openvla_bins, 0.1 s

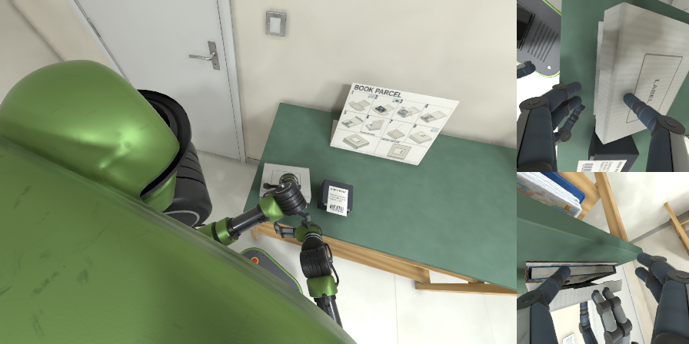R 116 188 777, -48 -20 85, -84 40 -37, 95, tips 0 -56 146, 12 56 146, -12 55 147. L 107 96 779, 4 39 92, 14 -91 38, 60, tips 0 39 146, 12 -38 147, -12 -38 147. Base. Camera 809, 0 -49 -87

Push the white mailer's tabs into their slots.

129 128 130 126 125 123 192 128 128 128 128 128 128 128 128 128 128 132 133 135 129 127 118 128 128 128 128 128 128 128 128 128 128 128 128
